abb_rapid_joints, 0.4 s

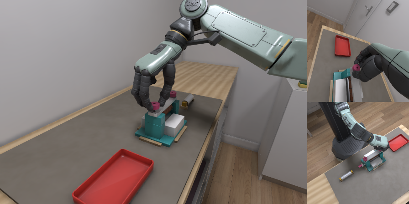R joints 10 34 78 33 -93 -58, 717 15 134, 0 0 -100, 56 83 0, 21, tips 19 36 148, 30 76 150, 8 76 150, -13 51 67. Torso joints 691. Camera 522 415 334, 41 -82 -41, -89 -46 2
MoveAbsJ [9.6,34.2,77.7,33.4,-93.5,-57.9], vmax, fine, tool0;
g_MoveTo 21.4;
Set_thumb [18.9,35.6,148.3];
Set_index [30.2,76.5,149.5];
Set_middle [8.5,75.7,150.2];
Set_ring [-13.4,51.2,67.0];
Set_torso [691.2];

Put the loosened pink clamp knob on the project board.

MoveAbsJ [8.5,35.8,75.7,28.6,-87.1,-47.6], vmax, fine, tool0;
g_MoveTo 6.2;
Set_thumb [20.8,49.0,144.4];
Set_index [29.9,72.7,148.2];
Set_middle [8.1,68.6,147.0];
Set_ring [-13.4,51.3,66.9];
